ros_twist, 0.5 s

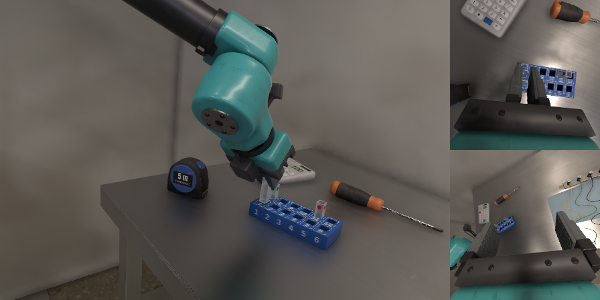R 684 -392 345, 78 6 -63, -10 -97 -23, 94. L 783 -94 76, 68 16 -72, 22 -98 0, 12. Camera 383 -447 284, 61 73 -31, 78 -61 10

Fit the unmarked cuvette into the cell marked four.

right_twist: {linear: {x: 0.000, y: 0.000, z: 0.000}, angular: {x: 0.00, y: 0.00, z: 0.00}}
right_gripper: {position: 0.094}
left_twist: {linear: {x: 0.022, y: -0.095, z: 0.026}, angular: {x: 0.00, y: 0.00, z: 0.00}}
left_gripper: {position: 0.009}
